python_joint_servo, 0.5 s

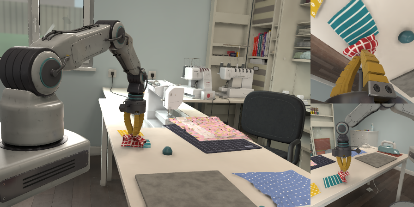R joints -9 66 64 49 -6, 599 86 63, 0 0 -100, 26 -96 0, 1. Torso joints 505. Camera -347 -562 412, 85 50 -18, 51 -86 6
arm.servo_j([-0.157, 1.160, 1.123, 0.859, -0.110])
arm.gripper.move(0.001)
torso.move(0.505)

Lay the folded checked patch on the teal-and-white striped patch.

arm.servo_j([-0.185, 1.356, 0.774, 1.015, -0.078])
